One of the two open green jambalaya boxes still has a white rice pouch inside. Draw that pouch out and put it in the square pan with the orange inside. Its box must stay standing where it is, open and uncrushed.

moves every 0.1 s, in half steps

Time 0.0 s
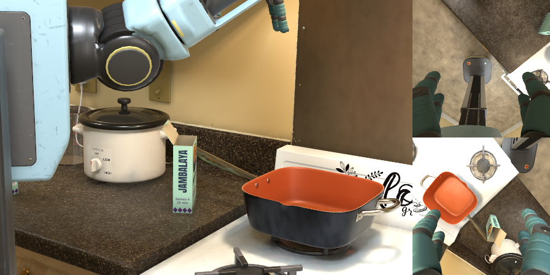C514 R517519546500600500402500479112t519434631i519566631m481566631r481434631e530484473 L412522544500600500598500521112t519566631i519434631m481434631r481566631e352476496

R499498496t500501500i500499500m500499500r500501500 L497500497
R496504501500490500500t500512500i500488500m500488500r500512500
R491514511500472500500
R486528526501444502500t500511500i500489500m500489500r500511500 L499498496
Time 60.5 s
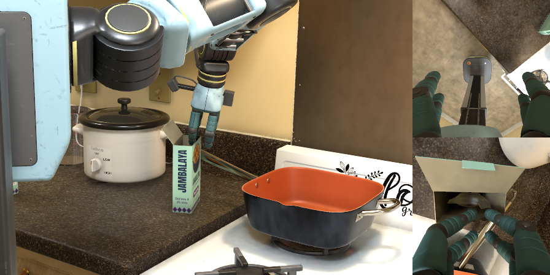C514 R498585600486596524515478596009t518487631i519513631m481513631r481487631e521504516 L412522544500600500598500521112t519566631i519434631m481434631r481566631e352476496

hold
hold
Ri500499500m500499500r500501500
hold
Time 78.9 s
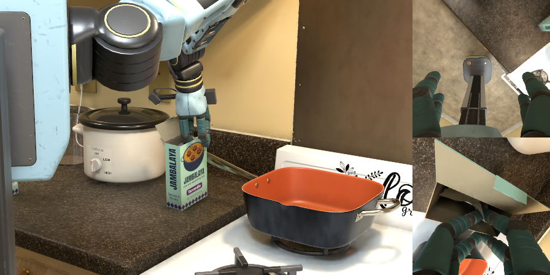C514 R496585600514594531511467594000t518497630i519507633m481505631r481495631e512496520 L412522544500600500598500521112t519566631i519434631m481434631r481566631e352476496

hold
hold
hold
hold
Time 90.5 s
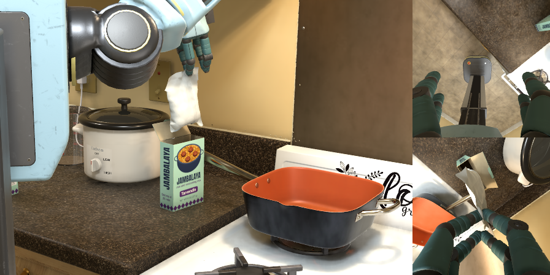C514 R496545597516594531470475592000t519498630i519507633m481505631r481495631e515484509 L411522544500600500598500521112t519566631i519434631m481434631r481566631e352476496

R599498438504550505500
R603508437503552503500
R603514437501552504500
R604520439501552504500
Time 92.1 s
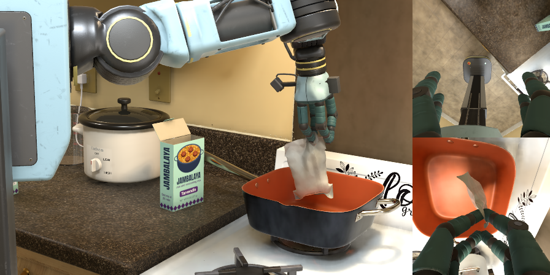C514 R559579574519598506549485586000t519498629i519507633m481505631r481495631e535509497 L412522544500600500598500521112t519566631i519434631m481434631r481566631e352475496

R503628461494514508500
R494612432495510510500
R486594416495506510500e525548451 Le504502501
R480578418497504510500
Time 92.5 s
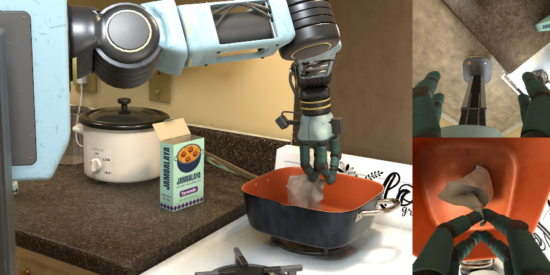C514 R560598567514599502555491583000t519498629i519507633m481505631r481495631e536516495 L412522544500600500598500521112t519566631i519434631m481434631r481566631e351475496

R480560431496502508500
R485542446496502506500
R489526463
R495512479499502503500
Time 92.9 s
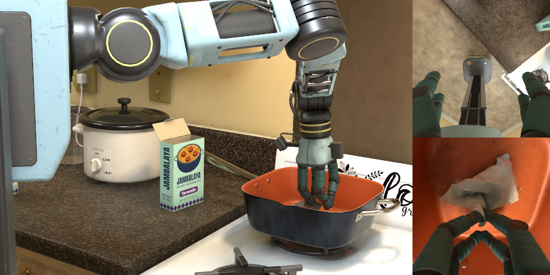C514 R557606559511599500556494582000t519498629i519507633m481505631r481495631e537514493 L412522544500600500598500521112t519566631i519434631m481434631r481566631e352476496

hold
hold
hold
hold
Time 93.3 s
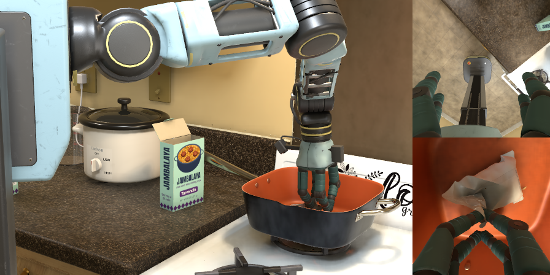C514 R558607557510599500557494582000t519498629i519507633m481505631r481495631e537513493 L412522544500600500598500521112t519566631i519434631m481434631r481566631e352475496

hold
hold
hold
hold
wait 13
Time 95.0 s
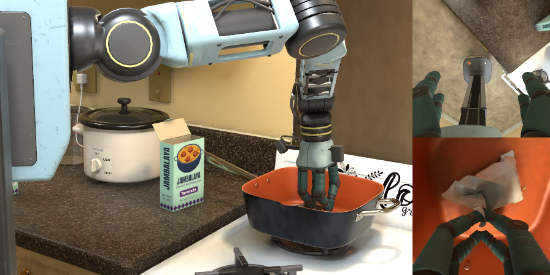C514 R557607557510599500557494582000t519498629i519507633m481505631r481495631e537513493 L412522544500600500598500521112t519566631i519434631m481434631r481566631e352475496

hold
hold
hold
hold
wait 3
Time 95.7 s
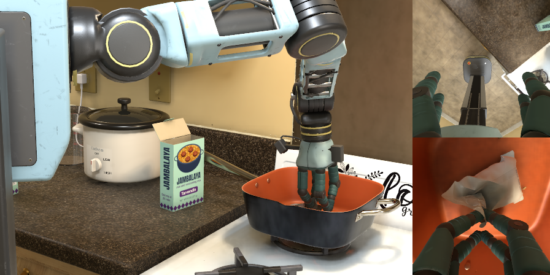C514 R557607557510599500557494582000t519498629i519507633m481505631r481495631e537513493 L412522544500600500598500521112t519566631i519434631m481434631r481566631e352475496

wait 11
Rt500513492i500470480m500474482r500526482
Rt500498498i500489491m500492493r500508493
Rt500482501i500511497m500513499r500487499
Rt500478502i500518498m500520500r500480500
Rt500479502i500520500
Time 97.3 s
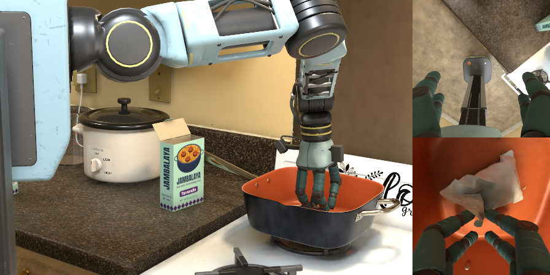C514 R557607557510599500557494582021t519480631i519517630m481517631r481483631e537513493 L412522544500600500598500521112t519566631i519434631m481434631r481566631e352475496

Rt500490501i500513501
Rt500497500i500505500
Rt500501500
hold
hold
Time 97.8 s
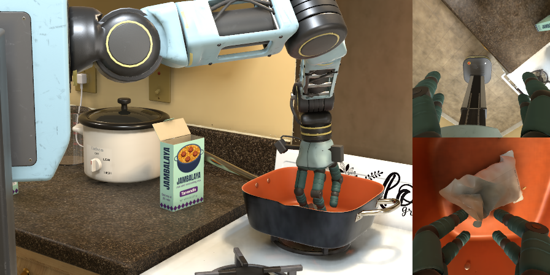C514 R557607557510599500557494582035t519475631i519525631m481525631r481475631e537513493 L412522544500600500598500521112t519566631i519434631m481434631r481566631e352475496

hold
hold
R499486496
R499470496
R497438497
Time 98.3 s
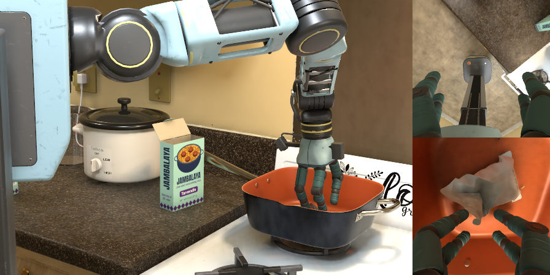C514 R558605558510599500557494582034t519475631i519525631m481525631r481475631e537512493 L412522544500600500598500521112t519566631i519434631m481434631r481566631e352475496

R493404498
R477384506
R451382517501498497500
R423400529502496495500
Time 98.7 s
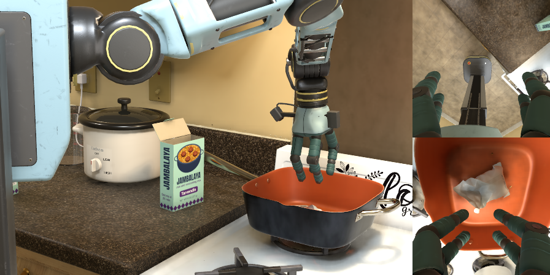C514 R554588559511599500556493582034t519475631i519525631m481525631r481475631e535501491 L412522544500600500598500521112t519566631i519434631m481434631r481566631e352475496

R399422539504496492500
R383440547506494492500
R375452550506494492500e472468535
R372456551507494491500e465468546
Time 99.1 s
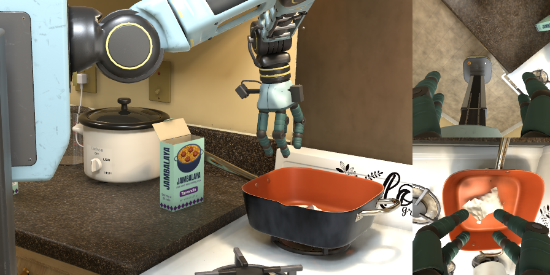C514 R537579567516599503554489584034t519475631i519525631m481525631r481475631e531494493 L412522544500600500598500521112t519566631i519434631m481434631r481566631e352475496

R370460551507494491500e458466555
R372466557506494494500e450470564
R374472565507494495500
R378482576506494498500
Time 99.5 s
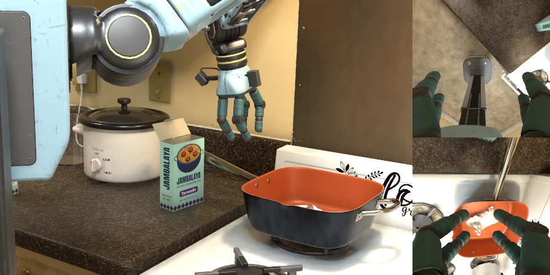C514 R518573576521598507551483585034t519475631i519525631m481525631r481475631e523488502 L412522544500600500598500521112t519566631i519434631m481434631r481566631e352475496

R383494585506496500500
R392502584505496502500
R404508578506496504500e441522575
R424506562e458528557
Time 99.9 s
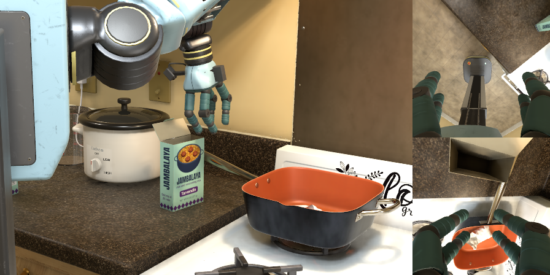C514 R501574589520597509549482585034t519475631i519525631m481525631r481475631e512488515 L412522544500600500598500521112t519566631i519434631m481434631r481566631e352475496

R442506547506498504500
R464502530
R478500516
hold
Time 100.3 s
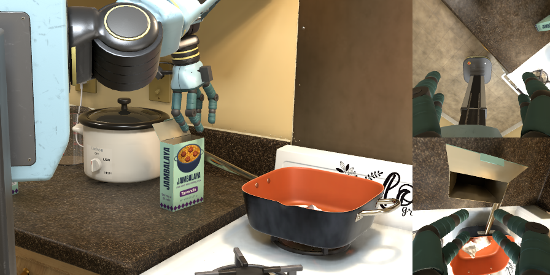C514 R496574594519598511549481585034t519475631i519525631m481525631r481475631e508491520 L412522544500600500598500521112t519566631i519434631m481434631r481566631e352475496

hold
hold
R499498498
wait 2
R496504501499502503500
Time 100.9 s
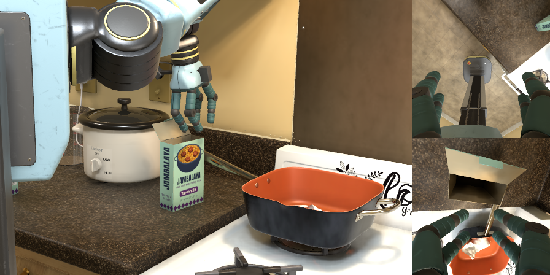C514 R495574594519598511549481585034t519475631i519525631m481525631r481475631e508491520 L412522544500600500598500521112t519566631i519434631m481434631r481566631e352475496

R493510505498504505500
R489516510494508506500
R486522513493510509500
R484526516493512511500
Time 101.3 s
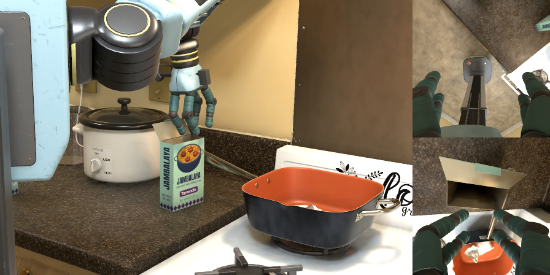C514 R494577596515599507553486584034t519475631i519525631m481525631r481475631e507493523 L412522544500600500598500521112t519566631i519434631m481434631r481566631e352475496

R484532514493512511500
R486534509
R491534505
R494532502499502503500
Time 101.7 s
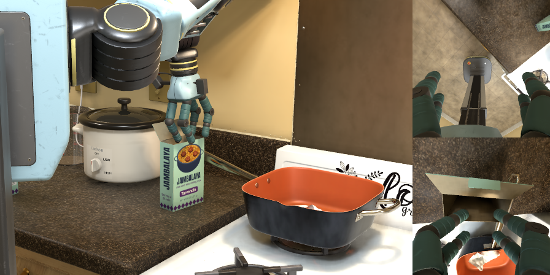C514 R492583598512599504557490582034t519475631i519525631m481525631r481475631e504498527 L412522544500600500598500521112t519566631i519434631m481434631r481566631e352475496

R496530499
R496526499499500503500
R497522499498498501500
R499514498498490501500
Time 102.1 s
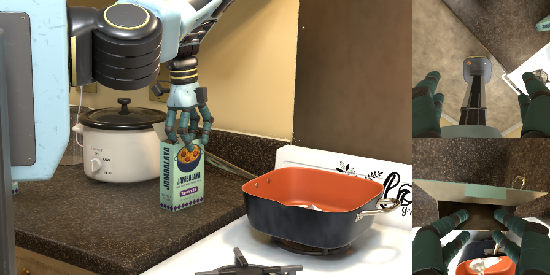C514 R492587598511599503557491582034t519475631i519525631m481525631r481475631e503500528 L412522544500600500598500521112t519566631i519434631m481434631r481566631e352475496

R501508497500482500500
R503502497500476500500
R503498497500474500500
R503498497500476500500
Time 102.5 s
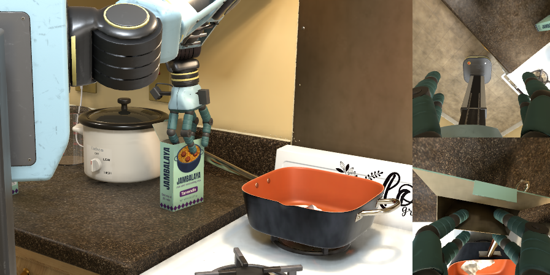C514 R493588599510599504547492588034t519475631i519525631m481525631r481475631e504501528 L412522544500600500598500521112t519566631i519434631m481434631r481566631e352475496

R501498497502480499500
R501498497502480499500
R502498495500478500500
R502498495500476500500
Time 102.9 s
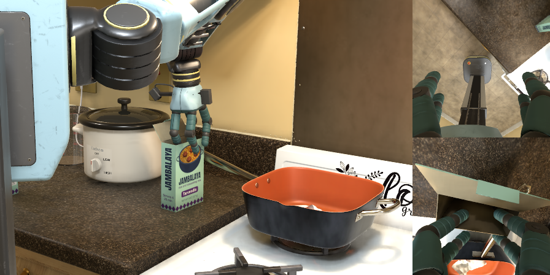C514 R493588599510599505536491593034t519475631i519525631m481525631r481475631e505501527 L412522544500600500598500521112t519566631i519434631m481434631r481566631e352475496

R502498495500474500500
R502498495500472500500
R503498497500470500500
R503498497500470500500
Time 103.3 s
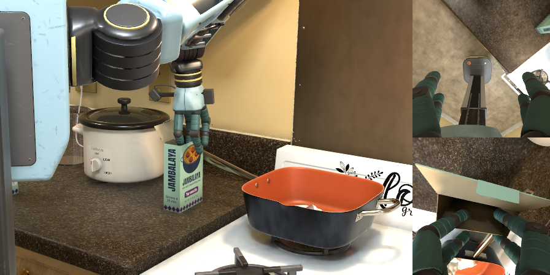C514 R494588598509599507522491597034t519475631i519525631m481525631r481475631e507501527 L412522544500600500598500521112t519566631i519434631m481434631r481566631e352475496

R501498497500468500500
R501498497500468500500
R501496497500468500500
R502498499500470500500
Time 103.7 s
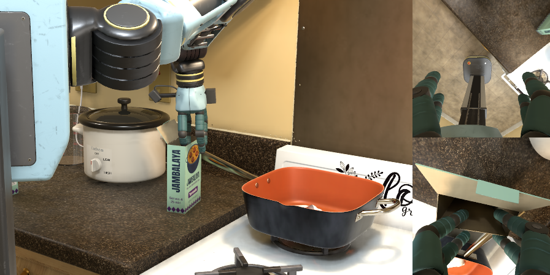C514 R494588599508599508505492600034t519475631i519525631m481525631r481475631e508502526 L412522544500600500598500521112t519566631i519434631m481434631r481566631e352475496

R500498500500472500500
R498498501500472500500
R498498501500472500500
R498498501500476500500
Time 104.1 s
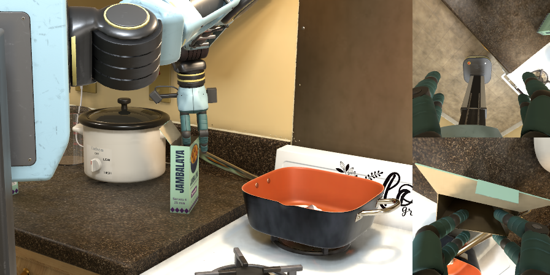C514 R494588599506599509490492599034t519475631i519525631m481525631r481475631e509502526 L412522544500600500598500521112t519566631i519434631m481434631r481566631e352475496

R497498499500480500500
R497498499500484500500
hold
R497496497502504499500
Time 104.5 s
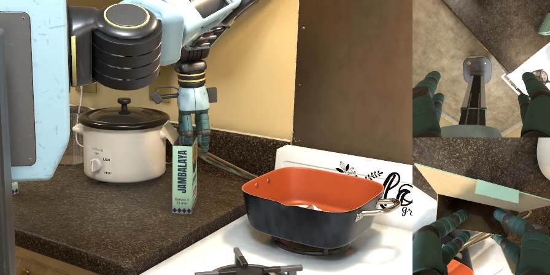C514 R494588599505599509482492598034t519475631i519525631m481525631r481475631e509503526 L412522544500600500598500521112t519566631i519434631m481434631r481566631e352475496

R496494495502518499500
R496494495502520499500
R498496494500514500500
hold
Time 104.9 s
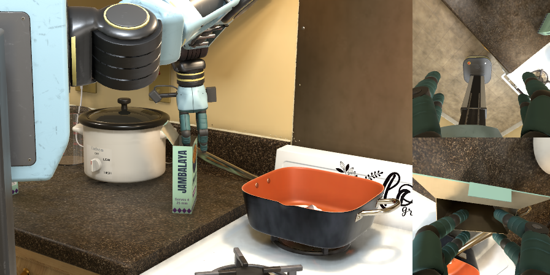C514 R494587599506599509491491599034t519475631i519525631m481525631r481475631e509502525 L412522544500600500598500521112t519566631i519434631m481434631r481566631e352475496

hold
hold
R499486496500502500500
R497470492502504499500
R497442480508508499500
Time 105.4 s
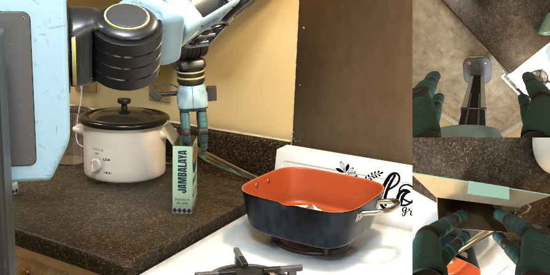C514 R494586599506599509492491599034t519475631i519525631m481525631r481475631e509502525 L412522544500600500598500521112t519566631i519434631m481434631r481566631e352475496

R495416461514514497500t500494500i500506500m500506500r500494500
R495404436521520493500t500482500i500518500m500518500r500482500
R491406414525524491500t500471500i500529500m500529500r500471500e558446412
R486418397521524493500t500468500i500534500m500535500r500465500
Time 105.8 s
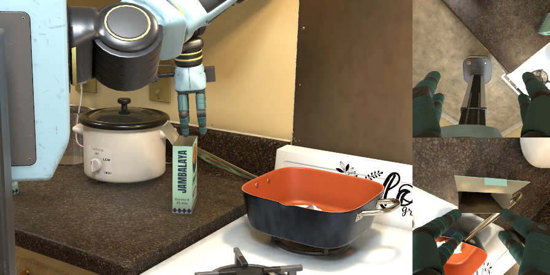C514 R494573592510598518500482598064t519459632i519539631m481539632r481461632e516493515 L412522544500600500598500521112t519566631i519434631m481434631r481566631e352475496

R482432386513526495500t500478500i500527499m500527499r500473499
R478442381504526499500t500486499i500516499m500516499r500484499
R475450379500526500500
R475452378496526501500
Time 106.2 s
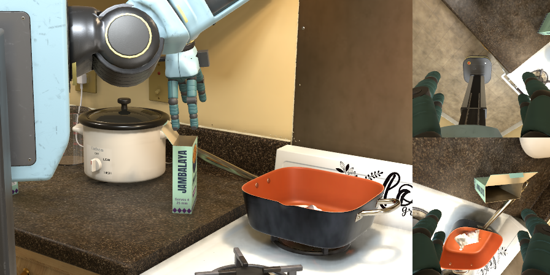C514 R491563575514596522513476596112t519435631i519565631m481565631r481435631e525489501 L412522544500600500598500521112t519566631i519434631m481434631r481566631e352475496

R475454378496526501500
R477458383494526502500
R480464395494522500500
R485470414494518500500
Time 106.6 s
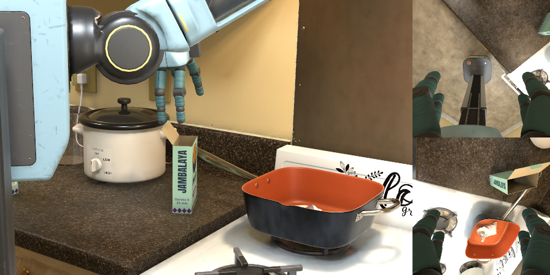C514 R488557557515597519526477594112t519434631i519566631m481566631r481434631e530490491 L412522544500600500598500521112t519566631i519434631m481434631r481566631e352475496

R487478432496514499500
R491486455
R493492475498506501500
R497496486
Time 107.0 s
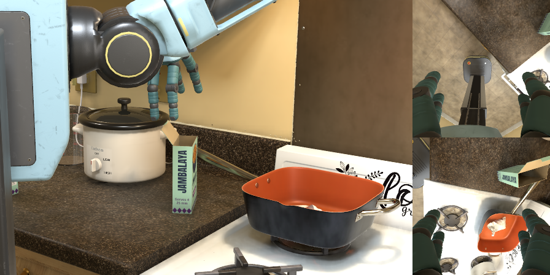C514 R487554549517597517531478592112t519434631i519566631m481566631r481434631e531490486 L412522544500600500598500521112t519566631i519434631m481434631r481566631e352475496

hold
hold
hold
hold
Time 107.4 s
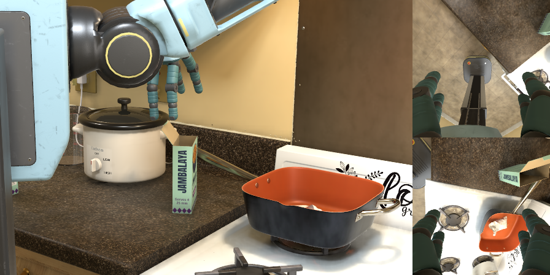C514 R487554549516597516532479592112t519434631i519566631m481566631r481434631e531490486 L412522544500600500598500521112t519566631i519434631m481434631r481566631e352475496

hold
hold
hold
hold
